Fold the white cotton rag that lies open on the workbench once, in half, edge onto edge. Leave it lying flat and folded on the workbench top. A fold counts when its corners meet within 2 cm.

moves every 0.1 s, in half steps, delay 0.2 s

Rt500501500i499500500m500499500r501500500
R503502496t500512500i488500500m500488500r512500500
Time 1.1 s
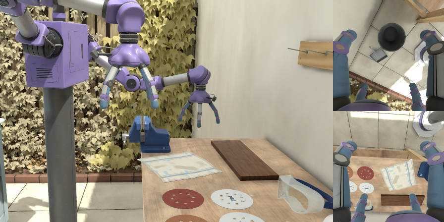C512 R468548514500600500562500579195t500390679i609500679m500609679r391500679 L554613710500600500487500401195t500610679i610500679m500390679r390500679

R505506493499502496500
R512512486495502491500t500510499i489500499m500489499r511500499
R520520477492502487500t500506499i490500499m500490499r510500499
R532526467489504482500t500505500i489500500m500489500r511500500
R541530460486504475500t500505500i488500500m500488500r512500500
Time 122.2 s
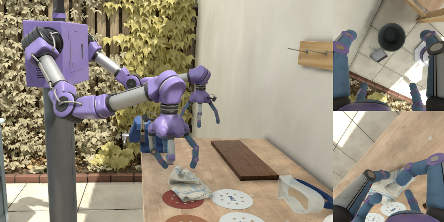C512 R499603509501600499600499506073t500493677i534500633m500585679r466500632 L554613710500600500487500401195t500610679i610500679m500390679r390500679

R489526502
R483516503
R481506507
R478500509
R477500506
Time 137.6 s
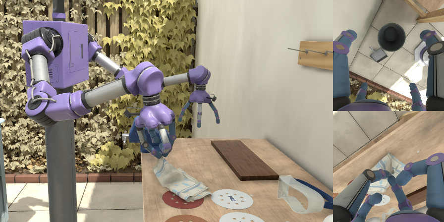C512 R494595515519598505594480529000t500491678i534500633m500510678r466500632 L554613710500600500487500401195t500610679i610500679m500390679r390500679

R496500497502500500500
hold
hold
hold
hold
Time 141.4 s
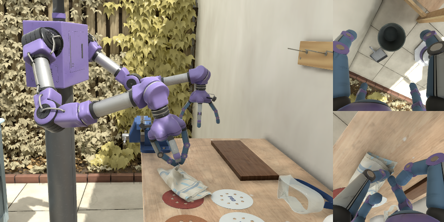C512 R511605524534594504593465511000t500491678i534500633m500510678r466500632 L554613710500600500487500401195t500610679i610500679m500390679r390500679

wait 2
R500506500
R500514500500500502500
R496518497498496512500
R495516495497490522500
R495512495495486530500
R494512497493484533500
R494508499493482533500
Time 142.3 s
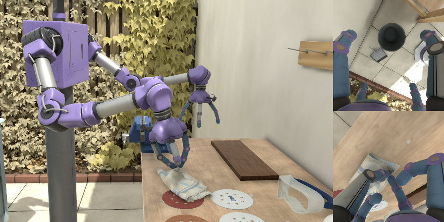C512 R510609523524597504596475516000t500490678i534500633m500510678r466500632 L554613710500600500487500401195t500610679i610500679m500390679r390500679

R492508499493482533500
R494504499495488521500
hold
R498500498498500502500
hold
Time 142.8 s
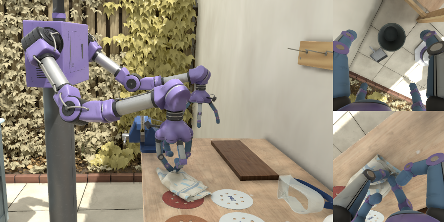C512 R507611522500600501596499529000t500490678i534500633m500510678r466500632 L554613710500600500487500401195t500610679i610500679m500390679r390500679

hold
hold
hold
R496500499
R492500497
R491500494
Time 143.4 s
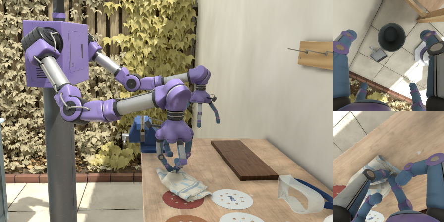C512 R507611522500600500596500529000t500490678i534500633m500510678r466500632 L554613710500600500487500401195t500610679i610500679m500390679r390500679

R491500494
hold
hold
hold
Rt500488502m500507501
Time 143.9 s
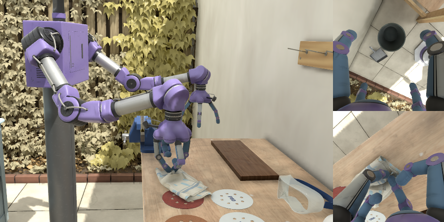C512 R506611521500600500596500529000t500490678i534500633m500510678r466500632 L554613710500600500487500401195t500610679i610500679m500390679r390500679

hold
Rt500492501m500507501
Rt500501497m500506501
hold
hold
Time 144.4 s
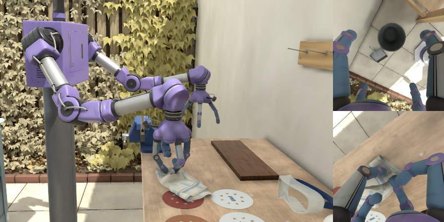C512 R506611521500600500596500529016t500481679i534500633m500517679r466500632 L554613710500600500487500401195t500610679i610500679m500390679r390500679

hold
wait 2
R500486500
R500470500
R501458496
R503456492
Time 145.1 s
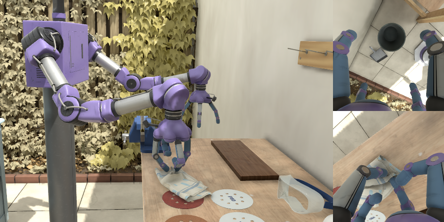C512 R506608521500600500596500529017t500483677i534500633m500519679r466500632 L554613710500600500487500401195t500610679i610500679m500390679r390500679

R513458480
R524460465
R532462450
R537466445
R532474452
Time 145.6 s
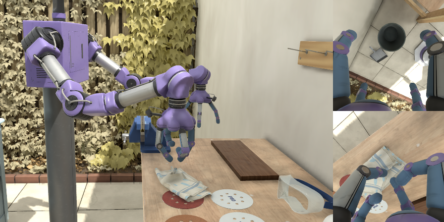C512 R510597515500600501596500529017t500483677i534500633m500519679r466500632 L554613710500600500487500401195t500610679i610500679m500390679r390500679

R521482467
R511490483
hold
hold
R500502500
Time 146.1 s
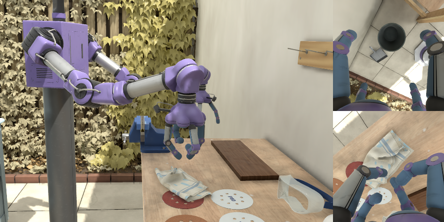C512 R515593507500600501596500529017t500483677i534500633m500519679r466500632 L554613710500600500487500401195t500610679i610500679m500390679r390500679

hold
Rt500487501m500507500
hold
Rt500487501m500517506
Rt500487500m500517506
Rt500487499m500517505
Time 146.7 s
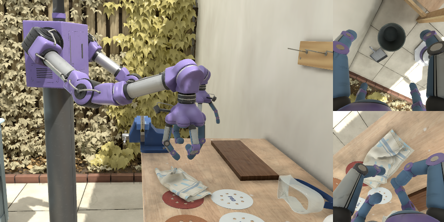C512 R515593507500600500596500529034t500471678i534500633m500525679r466500632 L554613710500600500487500401195t500610679i610500679m500390679r390500679

Rt500486499m500518504
Rt500485500m500518503
Rm500518502
Rt500493501m500516501
Rt500496501m500515500
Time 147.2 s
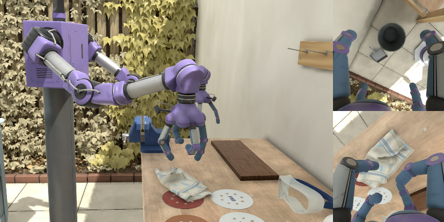C512 R515593507500600500596500529084t500450677i534500633m500553688r466500632 L554613710500600500487500401195t500610679i610500679m500390679r390500679

Rt500496501m500513499
Rm500512498
Rm500512498
R500500500500504500500m500513498
R501504504500516500500m500514497
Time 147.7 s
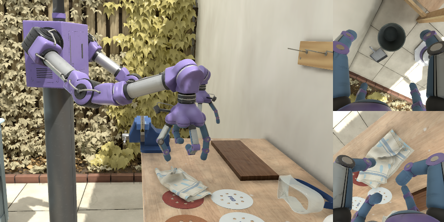C512 R515593507500600500596500529112t500443679i534500633m500574687r466500632 L554613710500600500487500401195t500610679i610500679m500390679r390500679

R505510509500532500500m500513497
R506516515500552500500m500513497
R507520517500568500500m500513496
R509522520500576500500m500512496
R511522522500580500500
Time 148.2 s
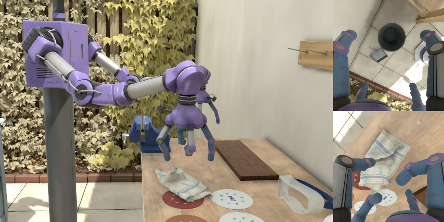C512 R516596510500600500600500494134t500443679i534500633m500596682r466500632 L554613710500600500487500401195t500610679i610500679m500390679r390500679

R509522522500580500500
R509524522500580500500m500502499
R509522520500578500500
R509520520500572500500
R506516515500554500500
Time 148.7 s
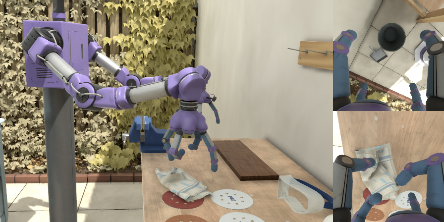C512 R518601515500600500575500434142t500443679i534500633m500604679r466500632 L554613710500600500487500401195t500610679i610500679m500390679r390500679

R504512511500536500500
R501504504500518500500
hold
R500500500
R500500500500500500500
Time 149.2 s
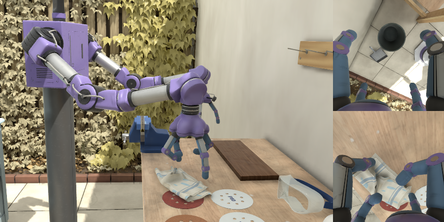C512 R519604518500600500546500411142t500443679i534500633m500605679r466500632 L554613710500600500487500401195t500610679i610500679m500390679r390500679

hold
hold
R502514500
R502528500
R502534500
R502528498
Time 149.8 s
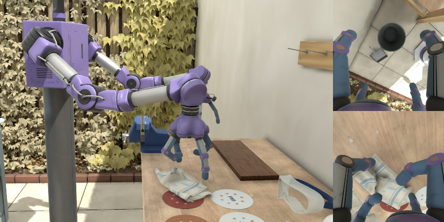C512 R520607518499600500546500411143t500443679i534500633m500605679r466500632 L554613710500600500487500401195t500610679i610500679m500390679r390500679

R502522500
R500518500
hold
hold
hold
